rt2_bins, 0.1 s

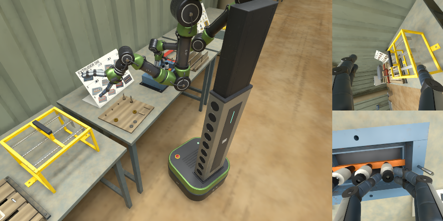R 566 38 971, -3 6 -100, -35 93 6, 25, tips 0 -22 145, 12 20 146, -12 21 146. L 260 664 1246, 36 87 -34, -13 -32 -94, 126, tips 0 75 145, 12 -74 147, -12 -74 147. Base. Camera -625 867 1846, 58 -44 -68, -60 -80 1

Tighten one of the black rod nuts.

0 127 128 128 130 129 171 204 128 128 128 128 128 128 128 128 128 128 128 128 128 128 128 0 128 128 128 128 128 128 128 128 128 128 128 128
